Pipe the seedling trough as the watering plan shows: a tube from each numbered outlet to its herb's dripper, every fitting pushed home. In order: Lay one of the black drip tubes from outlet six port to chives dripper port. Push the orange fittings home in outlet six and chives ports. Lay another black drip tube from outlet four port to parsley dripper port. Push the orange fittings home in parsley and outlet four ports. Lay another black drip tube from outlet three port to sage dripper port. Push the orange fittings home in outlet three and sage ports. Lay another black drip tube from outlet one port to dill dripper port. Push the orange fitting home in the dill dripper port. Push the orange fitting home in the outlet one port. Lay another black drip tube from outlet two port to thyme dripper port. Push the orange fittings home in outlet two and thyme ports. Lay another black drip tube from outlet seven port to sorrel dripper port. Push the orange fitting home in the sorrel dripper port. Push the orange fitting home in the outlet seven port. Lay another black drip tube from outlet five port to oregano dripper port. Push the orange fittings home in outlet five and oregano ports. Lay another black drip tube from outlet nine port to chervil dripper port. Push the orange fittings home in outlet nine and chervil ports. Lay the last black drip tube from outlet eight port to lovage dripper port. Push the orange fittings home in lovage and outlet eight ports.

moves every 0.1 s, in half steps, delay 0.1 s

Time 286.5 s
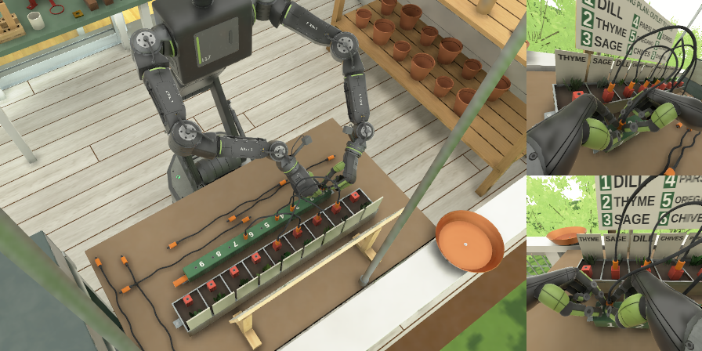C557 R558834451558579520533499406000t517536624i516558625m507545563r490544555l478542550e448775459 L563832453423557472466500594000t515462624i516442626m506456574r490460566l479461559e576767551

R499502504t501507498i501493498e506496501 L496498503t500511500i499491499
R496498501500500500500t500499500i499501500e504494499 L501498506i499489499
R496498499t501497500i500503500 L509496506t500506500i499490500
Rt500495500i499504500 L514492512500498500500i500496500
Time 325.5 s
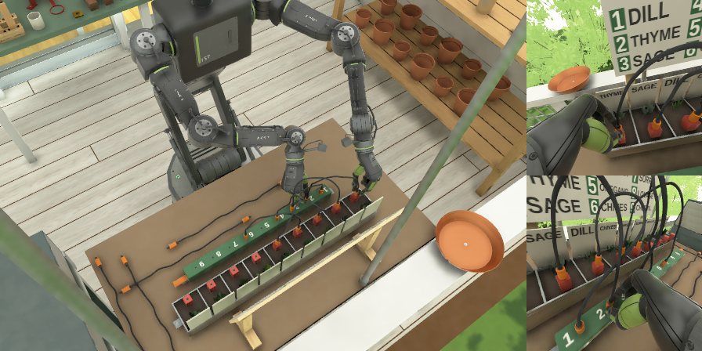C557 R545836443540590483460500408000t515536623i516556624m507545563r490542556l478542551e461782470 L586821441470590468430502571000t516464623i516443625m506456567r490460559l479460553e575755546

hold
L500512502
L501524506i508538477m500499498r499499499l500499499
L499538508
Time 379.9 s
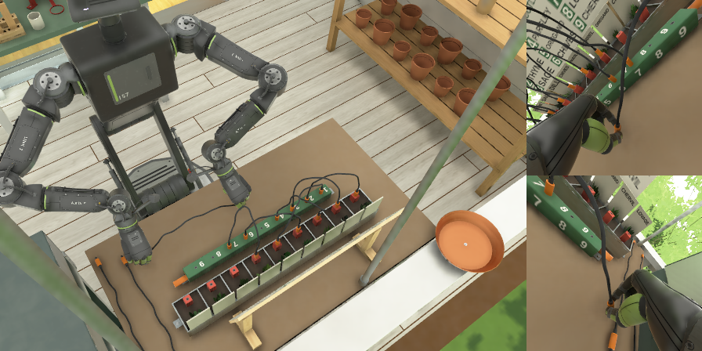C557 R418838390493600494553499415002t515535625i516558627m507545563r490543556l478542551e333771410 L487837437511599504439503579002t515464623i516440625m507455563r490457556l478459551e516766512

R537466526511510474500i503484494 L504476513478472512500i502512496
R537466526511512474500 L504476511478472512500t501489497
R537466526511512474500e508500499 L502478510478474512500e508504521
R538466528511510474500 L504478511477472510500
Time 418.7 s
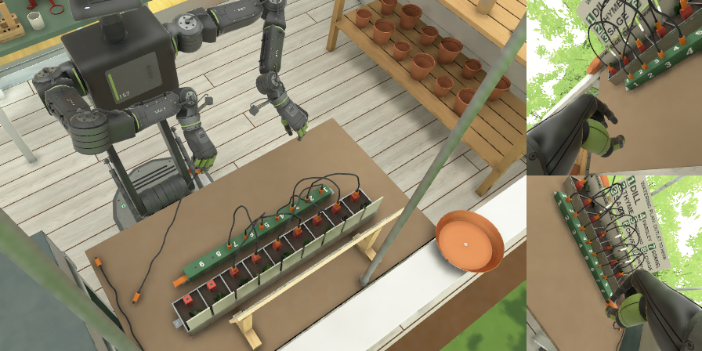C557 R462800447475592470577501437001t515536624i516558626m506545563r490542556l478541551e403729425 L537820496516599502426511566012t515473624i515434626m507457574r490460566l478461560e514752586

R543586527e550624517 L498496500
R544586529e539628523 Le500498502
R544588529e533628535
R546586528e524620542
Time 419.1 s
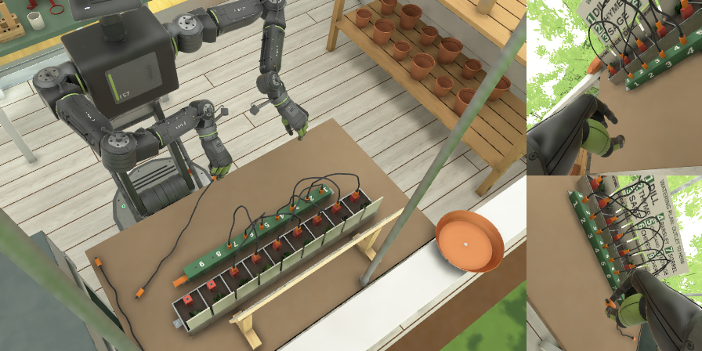C557 R471817452475592470577501436001t515536624i516558626m506545563r490542556l478541551e410750428 L537820496516599502426511566012t515473624i515434626m507457574r490460566l478461560e513752586

R548586528e520612553
R548584528e518604564
R552580527e516594574
R538572521e508578568
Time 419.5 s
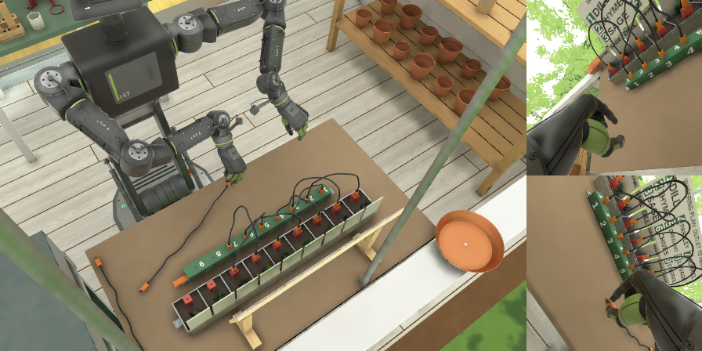C557 R483836459475592470577501436001t515536624i516558626m506545563r490542556l478541551e415774439 L537820496516599502426511566012t515473624i515434626m507457574r490460566l478461560e513752586

R518556511e498556547
R504534501e494532523
R500512498500498498500e498512509
hold
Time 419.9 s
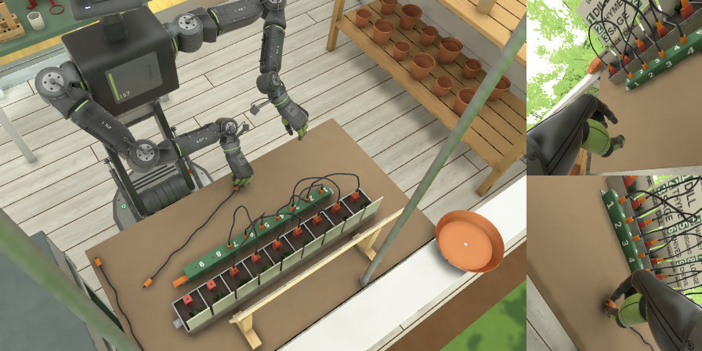C557 R487847461475592470577500437001t515536624i516558626m506545563r490542556l478541551e415787450 L537820496516599502426511566012t515473624i515434626m507457574r490460566l478461560e514752586

hold
hold
hold
R496498499
L496496499
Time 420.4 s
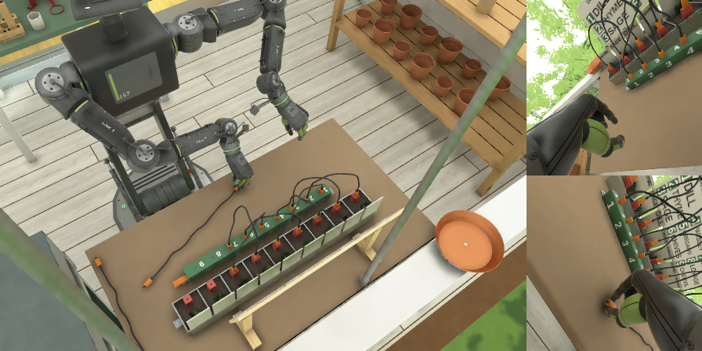C557 R487847461476592470578500437001t515536624i516558626m506545563r490542556l478541551e415787449 L537820496516599502426511566012t515473624i515434626m507457574r490460566l478461560e514752586

R496498499
hold
hold
Rt501516495i503482493
Rt501507498i502492497
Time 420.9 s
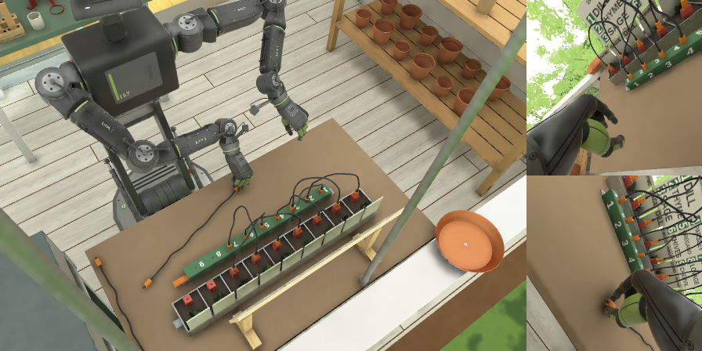C557 R487847461476592470578500437001t515536624i516558626m506545563r490542556l478541551e415787449 L537820496516599502426511566012t515473624i515434626m507457574r490460566l478461560e514752585

Rt500499500i500501500
Rt500498500i500503500
Rt500496500i499504500
Rt500493500i499507500m500500502r500498502l500499502
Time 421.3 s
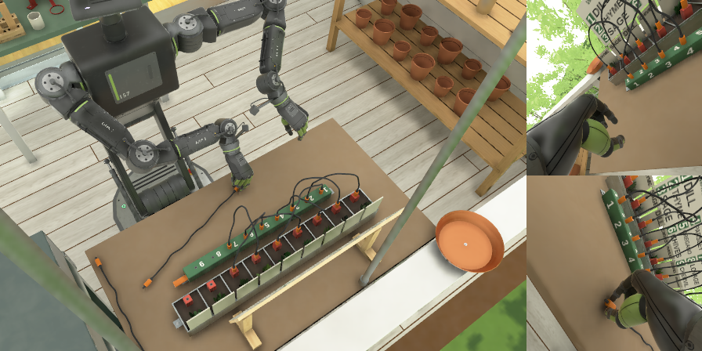C557 R487847461476592470578500437006t515533625i516561626m506545563r490542556l478541551e415788449 L537820496516599502426511566012t515473624i515434626m507457574r490460566l478461560e514752585

Rt500494500i499505500m500499507r500498506l500499503
Rt500497500m500499505l500499503
Rm500499507l501499506
Rm500500505r500500502
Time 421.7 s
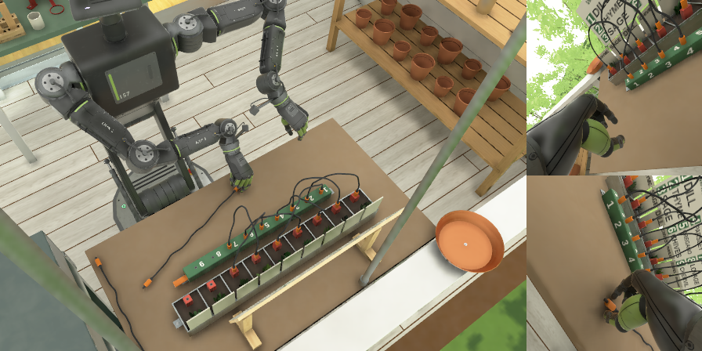C557 R487847461476592470578500437013t515527625i515566626m507544568r490540562l478540554e415788449 L537820496516599502426511566012t515473624i515434626m507457574r490460566l478461560e514752585

Rm500500505r500500502
Rr500500502
Rr500500502
Rm500500501r500500502
R496496501l500499501
R496486501
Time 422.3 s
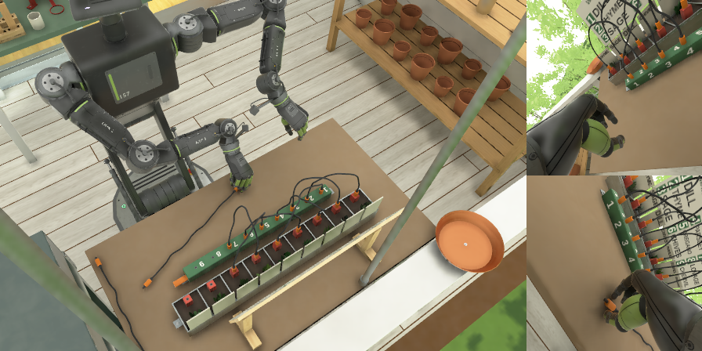C557 R487847461476592470578500437013t515528625i515566626m507544574r490540565l479540559e415788449 L537820496516599502426511566012t515473624i515434626m507457574r490460566l478461560e514752585

R496470501e498506502
R484448489e489502484
R465430474498500502500
R450438450494498503500
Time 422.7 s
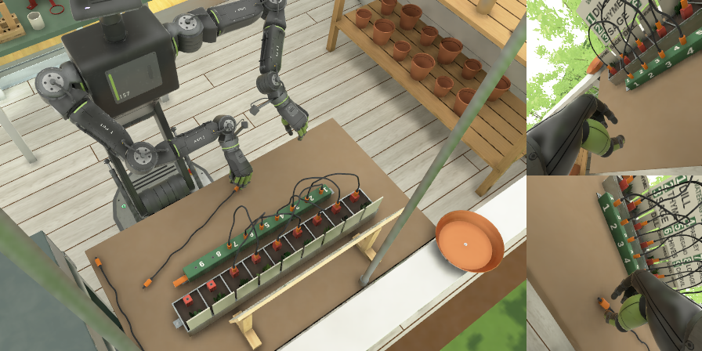C557 R486841460476592470578500437013t515528625i515566626m507544574r490540566l479539560e413788447 L537820496516599501426511566012t515473624i515434626m507457574r490460566l478461560e514752585

R441466432491498506500
R437488420489498508500
R436494418487498508500e452478438
R436496418488496510500e452470440
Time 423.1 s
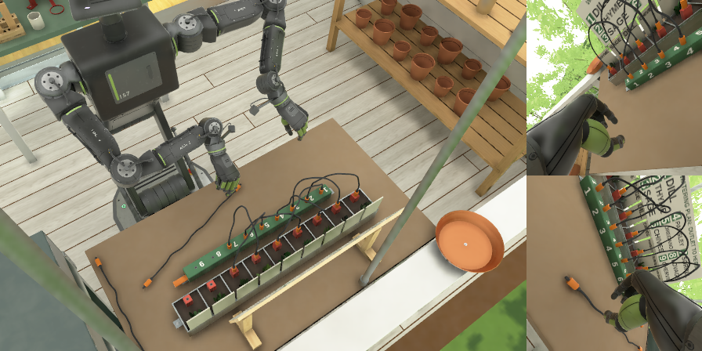C557 R472832443472589463579499438013t515528625i515566626m507544574r490540566l479539560e401784430 L537820495516599502426511566012t515473624i515434626m507457574r490460566l478461560e514752585

R437494420488496510500e447474445
R436494418487498508500e442482452 L474502482509498494500
R436494418487498508500e439484456 L441510456520498486500
R436496418489498508500e438478459 L422514439527498481500e555524366
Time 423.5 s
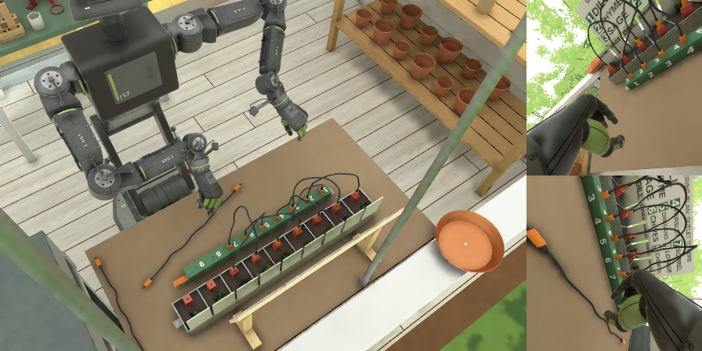C557 R458831425468583454580498441013t515528625i515566626m507544574r490540566l479539560e388779418 L533821493519598506425510566012t515473624i515434626m507457574r490460566l478461560e518754577

R436496416489496508500e436476463 L417514436529496480500e546526339
R436496418487496508500e435478467 L419512437529496480500e528530328
R435496420487498508500e436480471 L418518442529496480500e505536326
R437494422487498508500e431488478 L420518441529496480500e483538328
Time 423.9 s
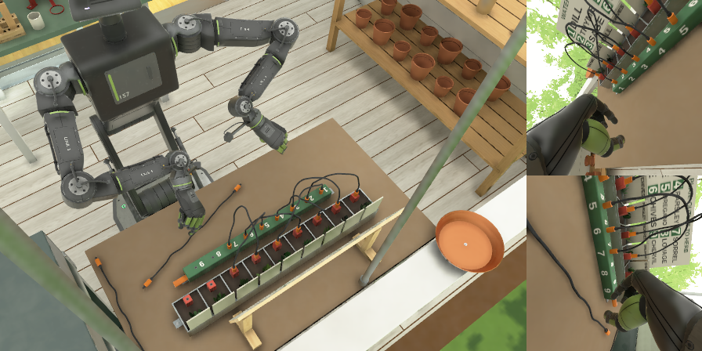C557 R444831406464576446582498443013t515528625i515566626m507544574r490540566l479539560e373774411 L517824480532591527425507566012t515473624i515434626m507457574r490460566l478461560e524761541

R437494420489496508500 L420516441529496480500e463532332
R436496418489496506500 L418518440529496482500e445508331
R434496418487498506500 L418522442529498482500e424476329
R437496420487498508500 L429520448525498483500e416470355
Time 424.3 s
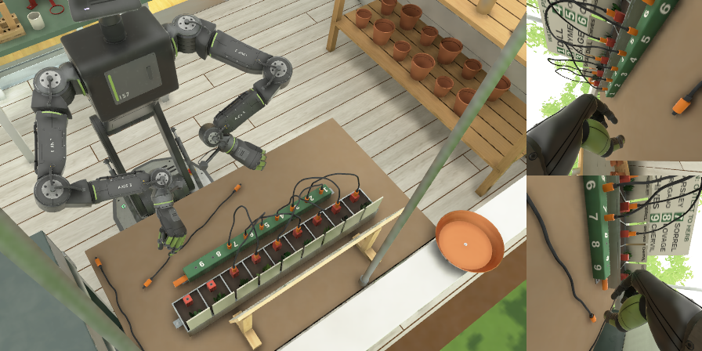C557 R431830388461569439584498445013t515528625i515566626m507544574r490540566l479539560e358770407 L500828468544577547424504565012t515473624i515434626m507457574r490460566l478461560e512762503

R437500422487496508500 L441524458518498487500e420492395
R453518444491496506500 L451532466515498491500e427512424
R477540472 L457536473515498491500e432524441
R495540493498500500500 L470526483509500494500e453520464
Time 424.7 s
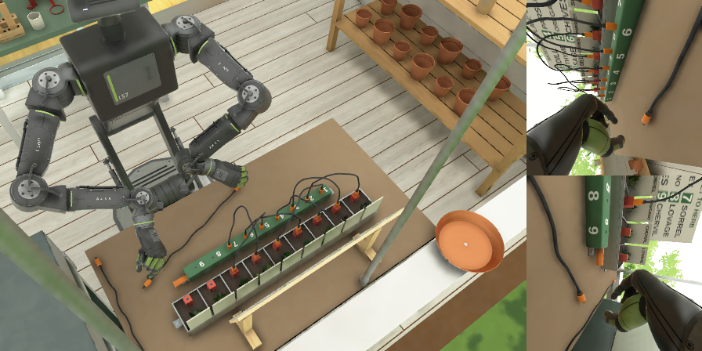C557 R419831374459562433585498447013t515528625i515566626m507544574r490540566l479539560e349768407 L489833460550565557423503564012t515473624i515434626m507457574r490460566l478461560e499762487

L489510494
hold
hold
hold
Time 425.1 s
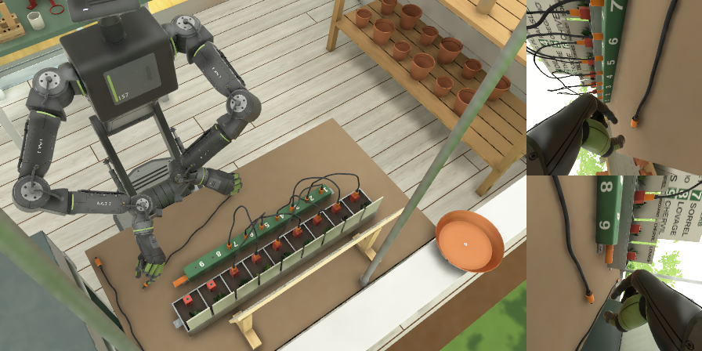C557 R419837373459562433585498447013t515528625i515566626m507544574r490540566l479539560e350771407 L485837458551561560423502564012t515473624i515434626m507457574r490460566l478461560e493765483

R498498502
L502498502
R501498504
L503500504
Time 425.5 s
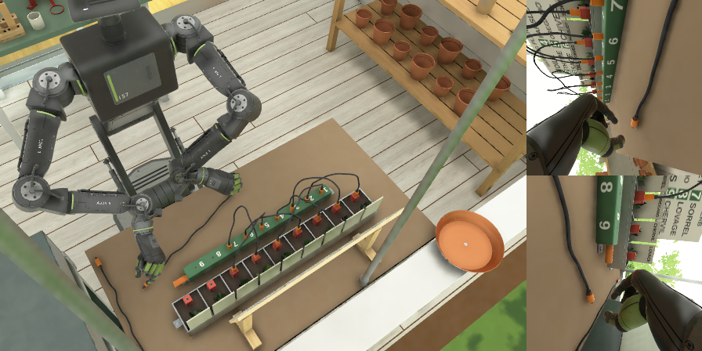C557 R419837373459562433585498447013t515528625i515566626m507544574r490540566l479539560e350771408 L485836458551562560423502564012t515473624i515434626m507457574r490460566l478461560e493765483

hold
hold
R507516507500504500500 L497514496500498500500
R512534510500508500500 L497532492
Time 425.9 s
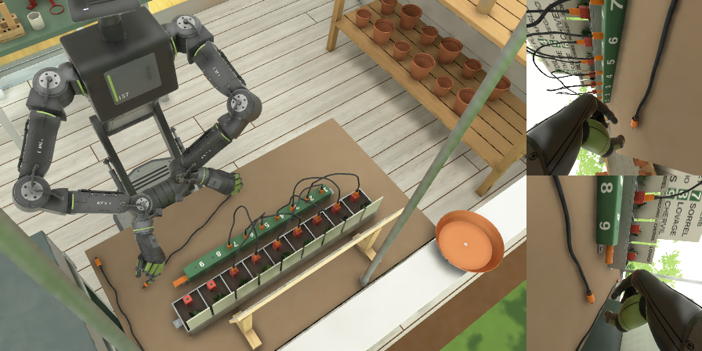C557 R419837373459562433585498447013t515528625i515566626m507544574r490540566l479539560e350771408 L485837458551562560423502564012t515473624i515434626m507457574r490460566l478461560e493765483

R512538510 L499534492
R509532506500504500500 L499526496500500500500
R505522505500504500500 L498516498
R501514504 L498512502
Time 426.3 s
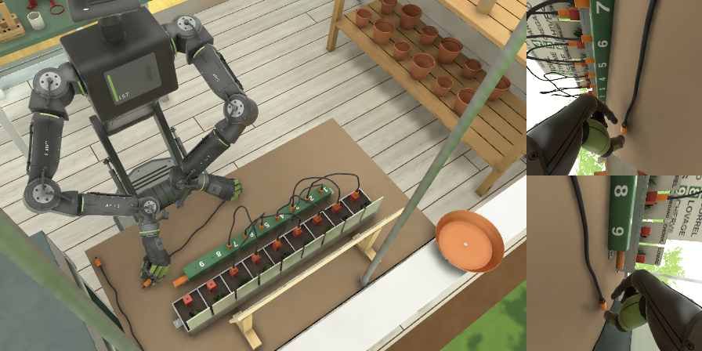C557 R421845374456562435582498443013t515528625i515566626m507544574r490540566l479539560e355777409 L485843456551561561422502563012t515473624i515434626m507457574r490460566l478461560e490770482

R500512502 L501512504
R500512502 L500512502
L500506502
hold
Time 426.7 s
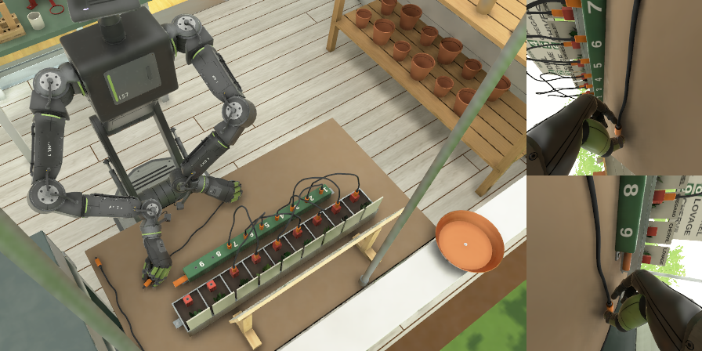C557 R421848374456562435582498442013t514528625i515566626m507544574r490540566l479539560e356779410 L485847456551561561422502563012t514473624i515434626m507457574r490460566l478461560e489772482

R500500502 Lt501499500
Rt501500500
Rt502500500
R500498502
R500498500
R500500500 L500502502
R500502502t503501500 L500504502
R500502502 Lt502499500i500501499
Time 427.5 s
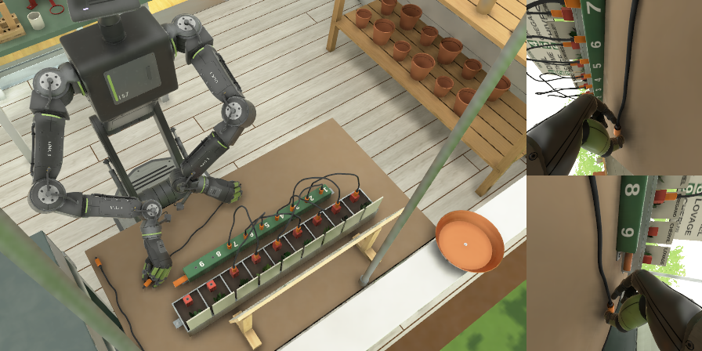C557 R421848374456562435582498442013t514527624i515566626m507544574r490540566l479539560e357779410 L485847456551561561422502563012t514473624i515434626m507457574r490460566l478461560e489772482

L501504504
hold
Rt504501499 Lt503499500
Rt503506500i501493500 Lt502495500i500504500
R498504502t502505500 L501504504
R494504501 L501506506
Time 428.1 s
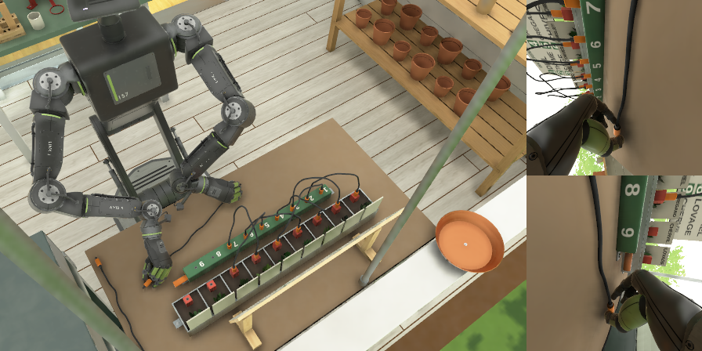C557 R421848374456562435582498442011t514529624i515565626m507544574r490540566l479539560e357779410 L485847456551561561422502563011t513471624i515434625m507457574r490460566l478461560e489772482

Rt501505500i501491499 Lt502495500i501505500
Rt501505500i501491499 Lt502495500i501505500
R496506503t501505500i501491499 Lt502495500i501506500
Rt501506500i502490499 Lt501494500i501507500
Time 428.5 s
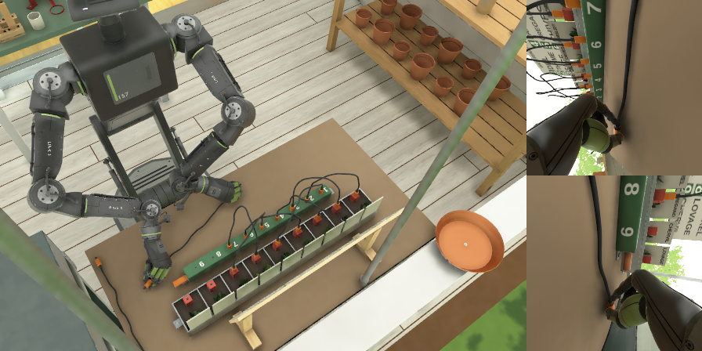C557 R421848374456562435582498443004t514534625i515561627m507544574r490540566l479539560e356779410 L485847456551561560422503563005t514466625i515436626m507457574r490460566l478461560e489772482

R496506503500500502500t501505498i501490497 Lt501494500i501508500
Rt502511496i503484494m500500498r500500498l500501498 Lt501494500i501509499
Rt503518493i504478491m500500497r500500497l501500497 Lt501496498i501509497
Ri504477490m500500497l501501497 Lt502489496i503516495m500500498r500499498l501500498
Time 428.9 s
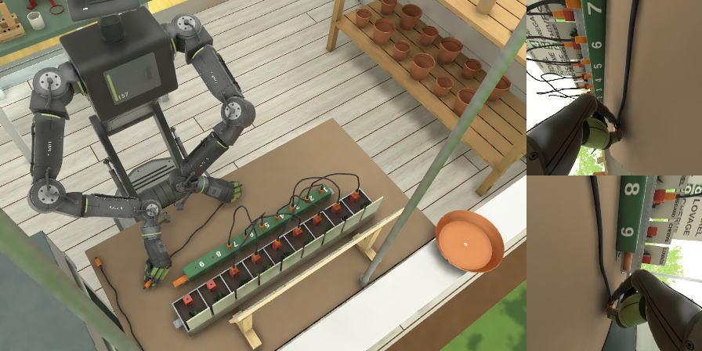C557 R421848374456561434582497443001t514536624i515559627m507544572r490540564l479539558e356779410 L485847456551561560423503563001t514463625i515438627m507457574r490460566l478461560e489772482

Rt502518494i504476491m500500497r500500497l501501497 Lt503483493i504522492m500500497r500500497
R495502507509500496500t502517494m500500497r500500497 L497502507495498507500t503482493i504523491m500500497l501499497
R498500513521500490500t503517494m500500497l500500498 L497492507484498515500i504524491m500500497r500500497
R501494514528498485500m500500497r500500497l500500498e472478491 L496484503478500522500m500500497r500500497l501500498e538472521
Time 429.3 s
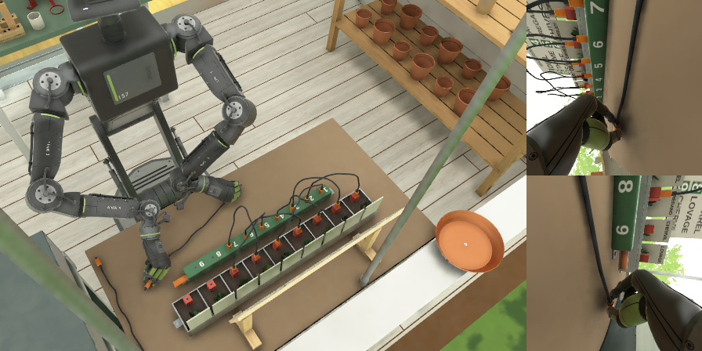C557 R421847374458566438581497442000t511537624i522557627m507544569r490540561l479540555e354778409 L484846456548567557422503563000t514462624i515439626m507456571r490460563l479460557e492771484

R503490514529498482500 L497480496476500523500t502485495i504520493m500500497r500500497l500500498
R504488513529500482500t507517494i497480491m500500497r500501497l500501498 L493482493475500521500t502486495i503518494m500500497r500500497l500500498
R508486513529500480500t508515495i496483492m500500497l500501498 L492484491473498521500t501491497i502512496m500500497l500500498
R508484513527500481500t509509497i494489495m500500497l500501498 L492486491473498521500m500500497r500499497l500499498
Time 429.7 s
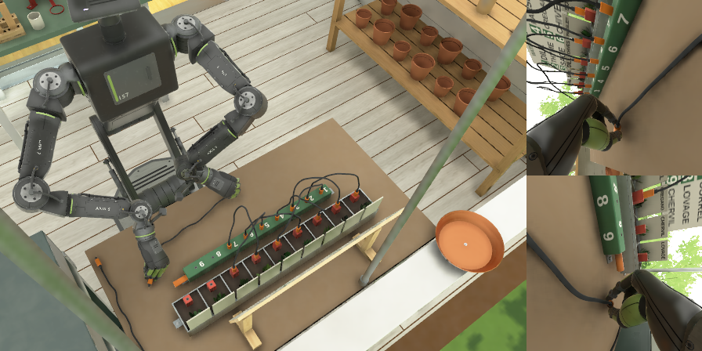C557 R423846377469583454581498442000t510538623i524555626m507544565r491541558l479541553e347773408 L483844454535583543422502562000t514463624i516440626m507456567r490460560l479460554e500766489

R508484511527500481500t510507498i494491496m500501498r499501499 L492486491473500521500t502490497m500500497l500499498
R508484511527500481500i500489496l500501499 L492486491475500519500i502511497m500500497r500499498l500499498
R508486511527500481500t505511497i501490497r499501499 L493486493475500519500
R508486513527500481500t501512497r500502499 L493488493473500521500e529492535
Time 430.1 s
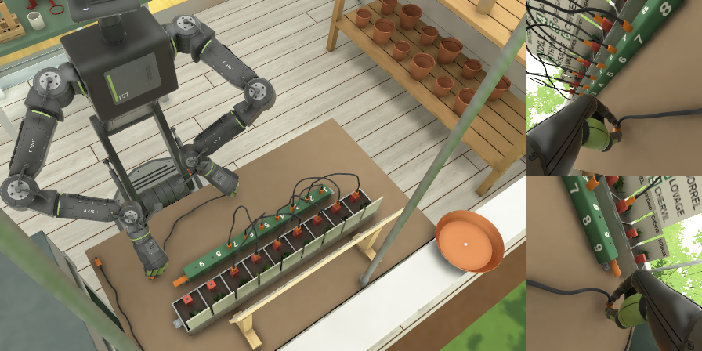C557 R425843380482594473581499442003t517534625i516557626m507545563r490542557l478542551e341771409 L480841451522594525422502562001t514464625i516440626m507456563r490459557l478459552e507765496

R508488513527500481500t499511497 L495490493473500521500m500499499r500499499l500499499e527494536
R506490509519500484500 L495490495481500516500e519496527
L498494498491500508500
Rt499510497i502488496 Lt503489497r500498499
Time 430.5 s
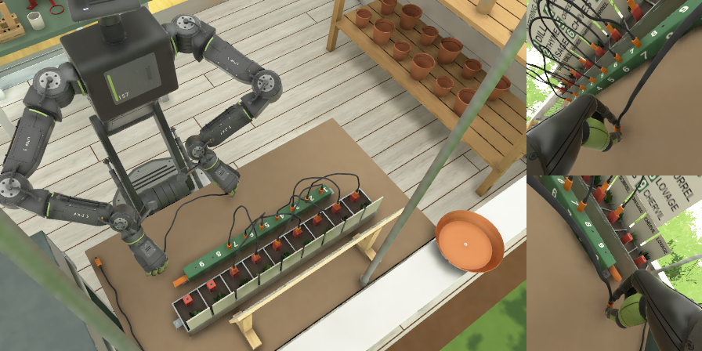C557 R427842382492599486581499441002t515534625i516558627m507545563r490543556l478542551e338770409 L479840449511599512421501562001t514464625i516440626m507455563r490458556l478458551e511763502

L500500502
hold
R500496502
hold
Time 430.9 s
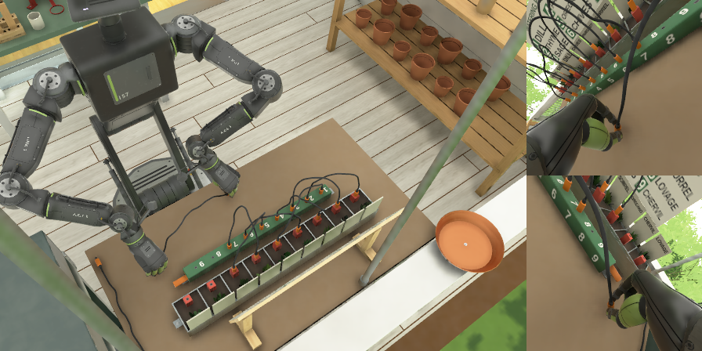C557 R426842382492599486581499441002t513534624i516558626m507545563r490543556l478542551e338770409 L479840449511599512421501562001t514464625i516440626m507455563r490457556l478458551e511763502

hold
Rt500510497 L501500504
hold
hold
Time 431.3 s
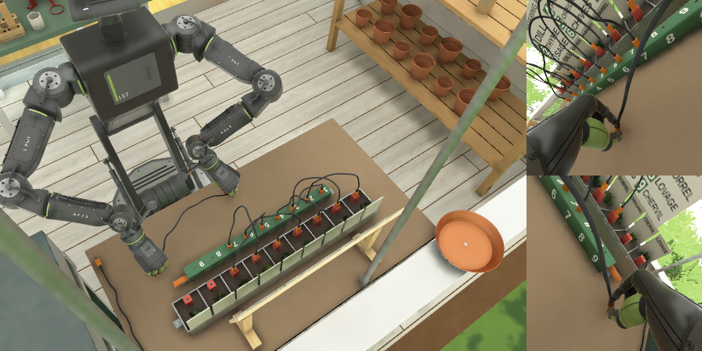C557 R426842382492599486581499441002t512535624i516558626m507545563r490543556l478542551e338769409 L479840449511599512421501562001t514464625i516440626m507455563r490457556l478458551e511763502

hold
hold
hold
hold
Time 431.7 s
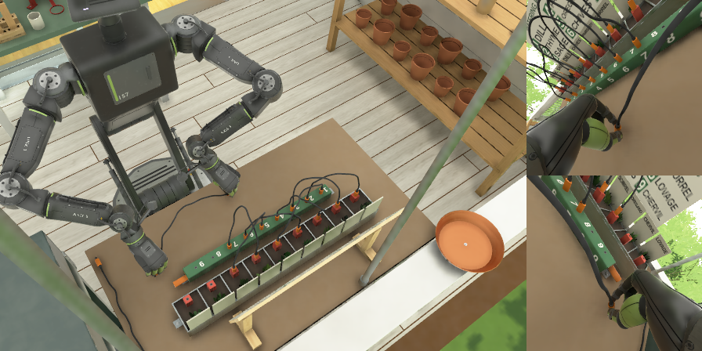C557 R426842382492599486581499441002t510535624i516558626m507545563r490543556l478542551e338769409 L479840449511599512421501562001t514464625i516440626m507455563r490457556l478458551e511764502

R506466509512504490500t503511497i502487496 L488478468487500508500t503487496i501512496
R511434514523508480500t503514495i502484494e479470498 L478456433475502519500t504484495i502515495
R513420516526510475500t504516494i503482493e475466498 L473448420472504523500i502516494
R513424516528512475500t504515495i502484494 L471452422472504523500t504483494i503517494
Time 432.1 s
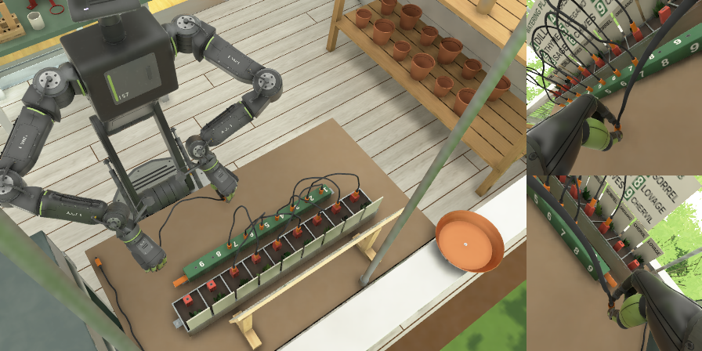C557 R429831384504600500578497437001t510535624i517557626m507545563r490543556l478542551e333765409 L474833437499600498422501563001t515463625i516440626m507455563r490457556l478458551e511762502

R513424516528512475500 L472452424472504523500t503480492i503520492
R515426514526510475500i500486495 L473452421472504523500t503477491i504523491e494496491
R520436507526510477500 L473458420472502523500t503474489i504526489e492500487
R529448493526510477500i502485494 L473466418474502523500t504472487i506528487e484510481
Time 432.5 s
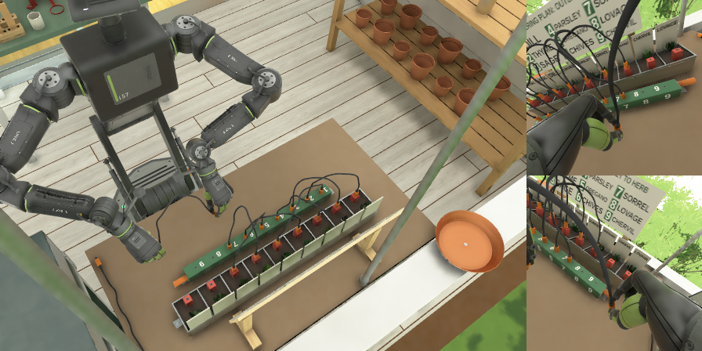C557 R433816387523595519571497430001t509535623i516557626m507545563r490543556l478542551e329761409 L467823418481596478424500565000t515463625i516440626m507455563r490457556l478458551e510761500

R549466467522510478500 L472480416475502521500t504470486i505531485e480520477
R567482445521508480500 L470490414477502518500e470522467
R575496433519508482500t505516495i503483494 L470498416479502518500
R576502429518508485500t505519494i503480492 L471502418481502516500
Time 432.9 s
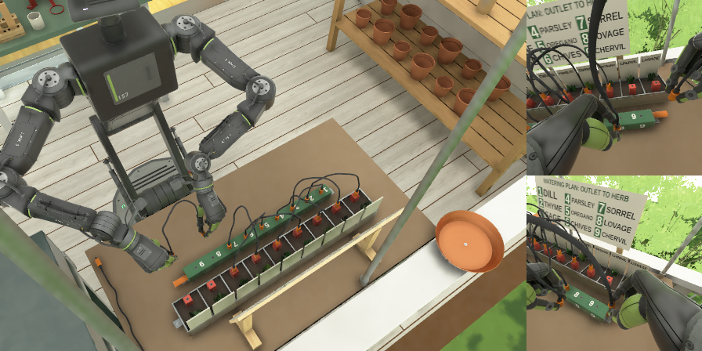C557 R447811376539586532566499425001t509535623i517557626m507545563r490543556l478542551e341763407 L460820398467587463425499566000t514462624i516440626m507455563r490457556l478458551e504766493

R574510436516508485500t506522492i503477490 L475510427482502513500
R570516449512508486500t507525490i504475488 L478516437482502511500
R558522471506504491500t508527489i505472487 L490522459489500508500
R545526490502502498500t509529487i503471485 L498528480496500503500
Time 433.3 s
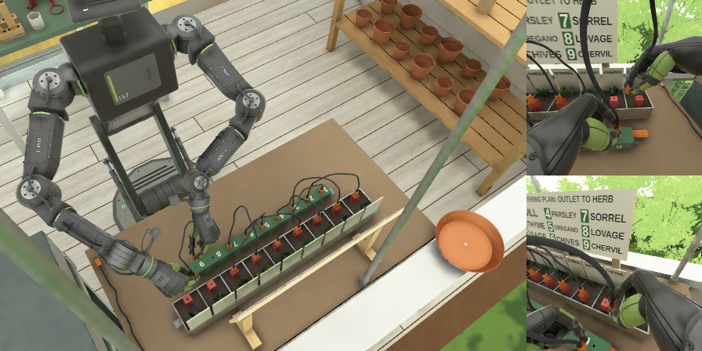C557 R461814365548579539563500422000t507537623i518556626m507545563r490543556l478542551e356769407 L455823384459580455426500568000t514462624i516440626m507455563r490457556l478458551e497771489

R539530501 L504530491t506474488i505528487e484514493
R536528506t513529488 L505530495t505482493i503520492e487512494
R521516504t514521493i502479491m500500499 L504520499t505486495i502516494e489510494
Rt514511498i500488495l500500499
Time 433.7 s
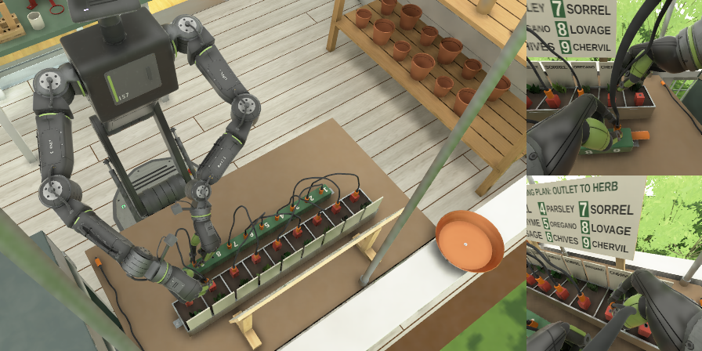C557 R469820365548578539563501422000t503539622i518554626m507545563r490543556l478542551e368773409 L456829381459579455426500567000t515463624i515440626m507455563r490457556l478458551e494775487

Rt515512497 Li503515495
Lt502484495
R499498504
hold
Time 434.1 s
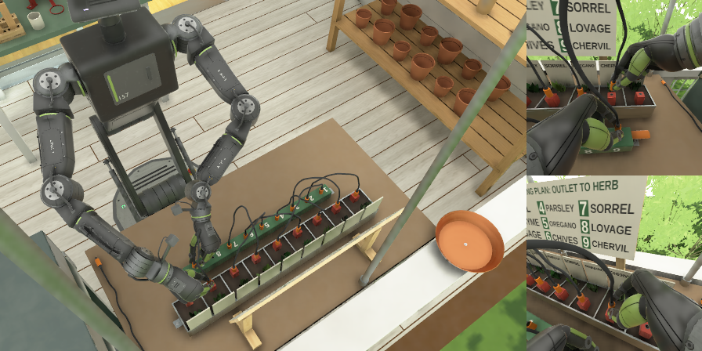C557 R469820364548579539562500422001t511535624i516558626m507545562r490543556l478542550e369773410 L456830381459579455426500567001t516463625i516440626m507455563r490457556l478458551e493775487

Rt504515495l500500501 L502496502
R503496506
hold
hold
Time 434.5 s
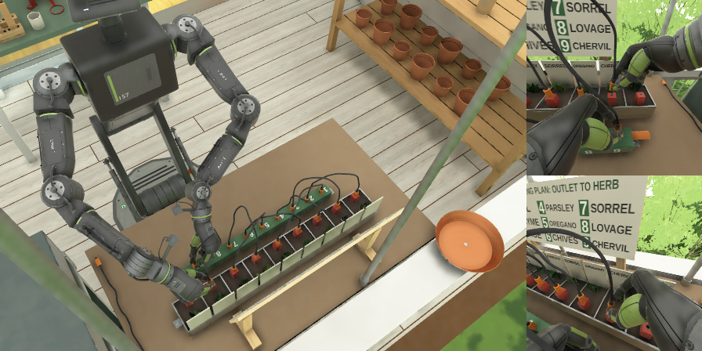C557 R470820365548579539562500422001t513535624i516558626m507545562r490543556l478542551e370773410 L456829381459579455426500567001t516463625i517440626m507455563r490457556l478458551e493775487

hold
Rt502515495i503483494l501500500
hold
hold
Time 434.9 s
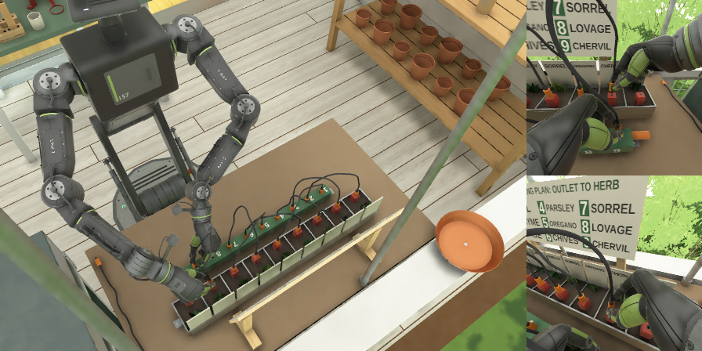C557 R470820365548579539562500422001t512535624i516558626m507545562r490543556l478542551e370773410 L456829381459579455426500567001t516463625i517440626m507455563r490457556l478458551e493775487

hold
hold
hold
hold
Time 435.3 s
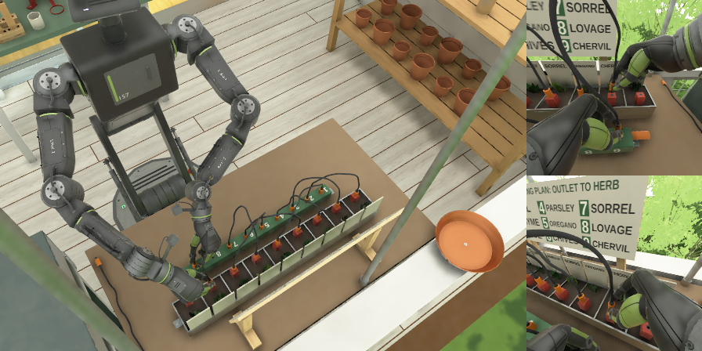C557 R470820365548579539562500422001t511535624i516558626m507545562r490543556l478542551e370773410 L456829381459579455426500567001t516463625i517440626m507455563r490457556l478458551e493775487

hold
R501502506495500505500t503514495 L499500506501500496500
R503508508491500508500 L498504509501500492500
R505506505493500505500 L497506507
R503504506 L499508504
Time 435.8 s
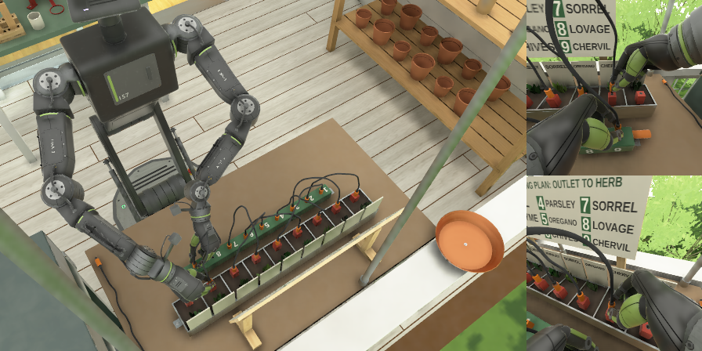C557 R470821365546581536562500422001t510535624i516557626m507545562r490543556l478542551e370773409 L456830382461581455426502567001t516463625i517440626m507455563r490457556l478458551e493775486

R501504504 L503506504
R499506504 L501504504
Rt504517495i503483494
Rt503520493i503480492 Lt501485494i502516494
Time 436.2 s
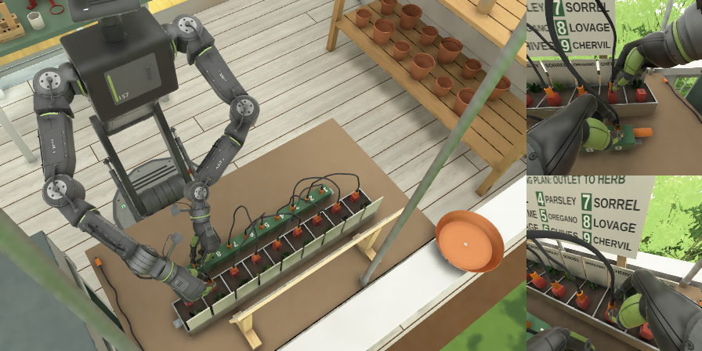C557 R470823365545582535562499422001t510535623i516557626m507545562r490543556l478542551e371773410 L456832382462581455426503567001t516463625i517440626m507455563r490457556l478458551e492777487

Rt504522492i503478490
Rt505525490i504475488
Rt506528489i505473487 Lt502485495
Rt507530487i503472486
